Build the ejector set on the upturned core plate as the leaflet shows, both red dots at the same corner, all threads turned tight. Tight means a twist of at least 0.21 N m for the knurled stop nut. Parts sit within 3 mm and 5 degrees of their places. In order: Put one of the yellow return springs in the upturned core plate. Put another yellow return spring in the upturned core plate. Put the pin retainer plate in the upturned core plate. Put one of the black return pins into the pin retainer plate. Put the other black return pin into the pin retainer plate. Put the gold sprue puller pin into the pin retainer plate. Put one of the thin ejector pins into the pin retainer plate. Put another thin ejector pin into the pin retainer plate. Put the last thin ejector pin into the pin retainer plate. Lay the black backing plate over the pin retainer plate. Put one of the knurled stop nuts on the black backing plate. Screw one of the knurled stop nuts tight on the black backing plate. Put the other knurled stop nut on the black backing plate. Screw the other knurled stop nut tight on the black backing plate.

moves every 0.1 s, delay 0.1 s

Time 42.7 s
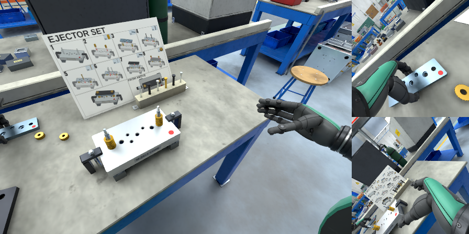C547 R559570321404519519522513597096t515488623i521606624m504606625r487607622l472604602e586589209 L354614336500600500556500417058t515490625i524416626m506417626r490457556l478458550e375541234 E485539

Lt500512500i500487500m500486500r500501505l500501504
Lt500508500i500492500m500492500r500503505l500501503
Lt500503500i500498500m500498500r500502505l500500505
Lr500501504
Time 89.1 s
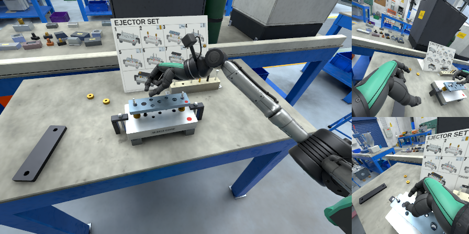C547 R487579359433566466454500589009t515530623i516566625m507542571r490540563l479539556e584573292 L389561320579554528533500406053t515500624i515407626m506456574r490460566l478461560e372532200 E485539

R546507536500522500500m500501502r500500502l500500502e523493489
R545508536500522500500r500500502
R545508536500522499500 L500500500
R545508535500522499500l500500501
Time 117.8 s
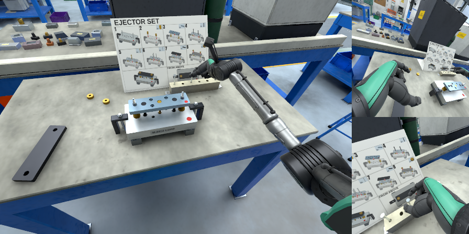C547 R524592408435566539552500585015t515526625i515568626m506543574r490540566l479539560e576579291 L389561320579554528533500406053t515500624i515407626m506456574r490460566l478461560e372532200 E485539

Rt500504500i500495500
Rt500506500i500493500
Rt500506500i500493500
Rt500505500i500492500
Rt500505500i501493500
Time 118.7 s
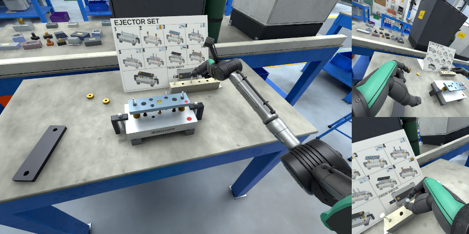C547 R524592408435566539552500585002t515533625i516556626m506543574r490540565l479539560e576579291 L389561320579554528533500406053t515500624i515407626m506456574r490460566l478461560e372532200 E485539

Rt501514496i502488496l501500497
Rt502513496i502487496m500500497r500500497
Rm500500497r500500497l501501498
Rm500500497l501500498
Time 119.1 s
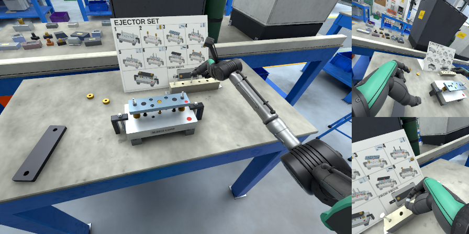C547 R524592408435566539552500585000t515534624i516556626m506544570r490540562l479540556e576579291 L389561320579554528533500406053t515500624i515407626m506456574r490460566l478461560e372532200 E485539

Rm500500497r500500497l500500498
hold
Rm500500497r500501497l500500498
R500496500
R500491500m500500497l500501498
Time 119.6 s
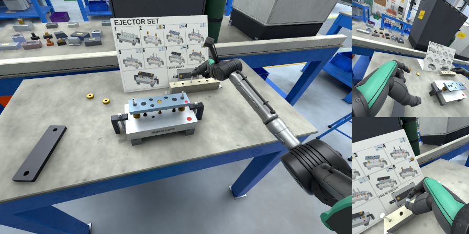C547 R524592408435566539552500585000t515534625i516556626m506544566r490540558l479540553e576579291 L389561320579554528533500406053t515500624i515407626m506456574r490460566l478461560e372532200 E485539

R500481500
R499472499501499500500m500501498r500501499l500501498
R496464495501496499500
R493460491500493499500e508486508
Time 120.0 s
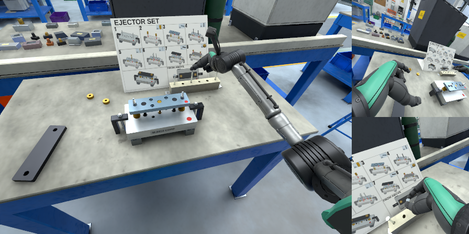C547 R523581407435566538550499587001t515534625i516556626m506545563r490541557l478541551e577577293 L389561320579554528533500406053t515500624i515407626m506456574r490460566l478461560e372532200 E485539

R489456485499488500500r499502499l500501500e510484508
R485456479499484500500e509485507
R481459475500482500500e506486506
R478465473500481501500
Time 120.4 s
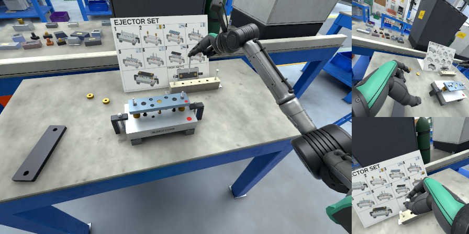C547 R516563398429566523531500595001t515534625i516556626m506545563r490543556l478542551e581570296 L389561320579554528533500406053t515500624i515407626m506456574r490460566l478461560e372532200 E485539

R477474471500481501500
R476484469500481500500
R474491468500480500500
R473497467499480501500
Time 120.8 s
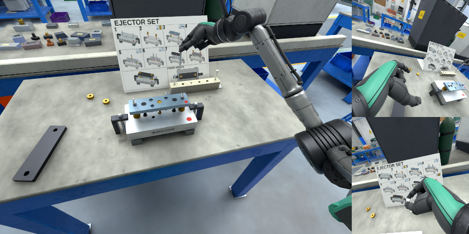C547 R505555384425566503503499600001t515534625i516556626m506545563r490543556l478542551e581569297 L389561320579554528533500406053t515500624i515407626m506456574r490460566l478461560e372532200 E485539

R473500467499480501500
R474502467500481500500
R474506467500481500500
R473511467499481501500
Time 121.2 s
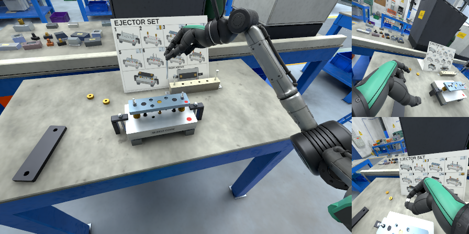C547 R494556369428566481475500597001t515534625i516556626m506545563r490543556l478542551e579571297 L389561320579554528533500406053t515500624i515407626m506456574r490460566l478461560e372532200 E485539

R473515468499481501500
R476516471500482500500
R485511482500488500500
R494504493
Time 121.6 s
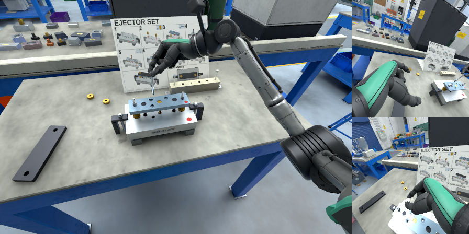C547 R484562357434566464452500588001t515534625i516556626m506545563r490543556l478542551e575574296 L389561320579554528533500406053t515500624i515407626m506456574r490460566l478461560e372532200 E485539

hold
hold
R501500500
hold
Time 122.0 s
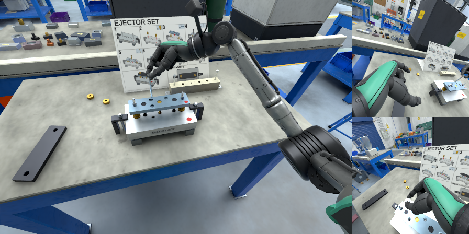C547 R484563357434566464452500588001t515534625i516556626m506545563r490543556l478542551e574574296 L389561320579554528533500406053t515500624i515407626m506456574r490460566l478461560e372532200 E485539

hold
hold
R499503499
R497506499
R497507499
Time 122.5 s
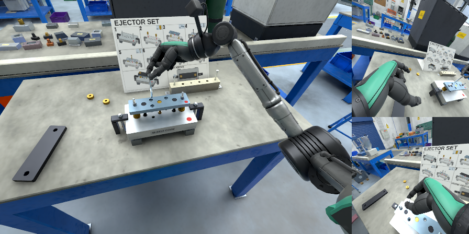C547 R483564357434566464452500588001t515534625i516556626m506545563r490543556l478542551e574575296 L389561320579554528533500406053t515500624i515407626m506456574r490460566l478461560e372532200 E485539

R498507499
R500507499
R500506500
R500504500
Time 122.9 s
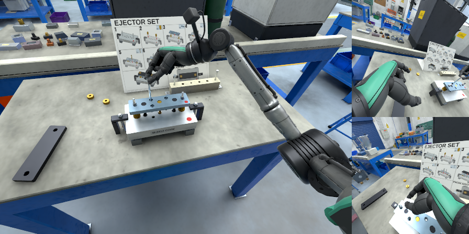C547 R483567356434566464452500588001t515534625i516556626m506545563r490543556l478542551e574576295 L389561320579554528533500406053t515500624i515407626m506456574r490460566l478461560e372532200 E485539

R500503500t503512496
hold
hold
hold
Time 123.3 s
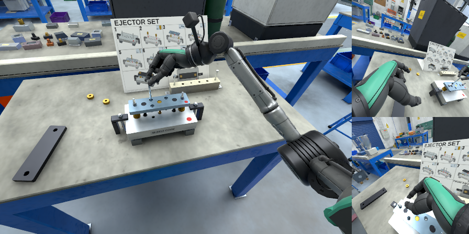C547 R483568357434566464452500588001t516534624i516556626m506545563r490543556l478542551e574576294 L389561320579554528533500406053t515500624i515407626m506456574r490460566l478461560e372532200 E485539

R501504500
R502510500
R501515500
R501517500
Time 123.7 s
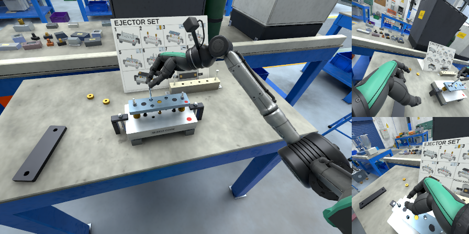C547 R483572357434566464452500588001t516534624i516556626m506545563r490543556l478542551e575577293 L389561320579554528533500406053t515500624i515407626m506456574r490460566l478461560e372532200 E485539

R500519499
R500519499
R500519499
R500518500
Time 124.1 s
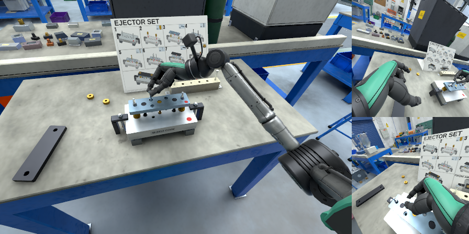C547 R483580357434566464452500588001t516534624i516556626m506545563r490543556l478542551e575580290 L389561320579554528533500406053t515500624i515407626m506456574r490460566l478461560e372532200 E485539

R500515500
R500510500
hold
R501502499
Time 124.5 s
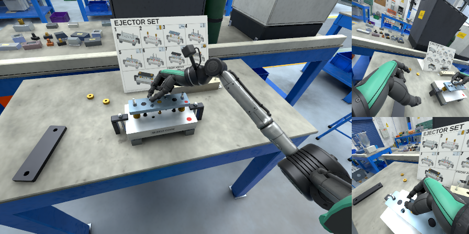C547 R483585357434566464452500588001t516534624i516556626m506545563r490543556l478542551e575582289 L389561320579554528533500406053t515500624i515407626m506456574r490460566l478461560e372532200 E485539

R501502499500500500500
hold
Rt501509498i502491497
R500501500t500503499i500497499
Rt500499500i500501500
